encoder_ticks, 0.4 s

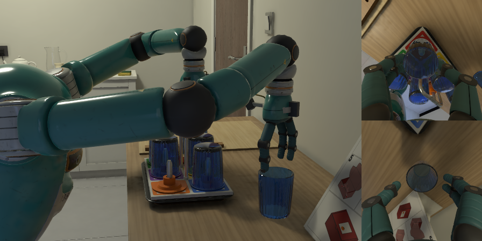R joints 121 54 -64 72 94 -105 0, 618 -169 130, -1 0 -100, 70 71 0, 87, tips 0 -53 146, 12 51 147, -12 52 147. L joints 133 69 -78 107 -70 94 24, 486 147 147, 1 -1 -100, 72 -69 1, 62, tips 0 39 145, 12 -41 146, -12 -40 146. Torso joints 318. Base. Camera 296 -1071 436, 12 97 -22, 99 -12 -1
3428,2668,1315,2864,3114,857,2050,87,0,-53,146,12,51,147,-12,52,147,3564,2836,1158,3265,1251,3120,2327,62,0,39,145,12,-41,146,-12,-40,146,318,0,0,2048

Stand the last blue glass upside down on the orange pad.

3385,2672,1313,2889,3095,893,2056,77,0,-45,146,12,47,147,-12,47,147,3545,2835,1153,3278,1233,3101,2333,47,0,14,139,12,-21,143,-12,-18,142,318,0,0,2048
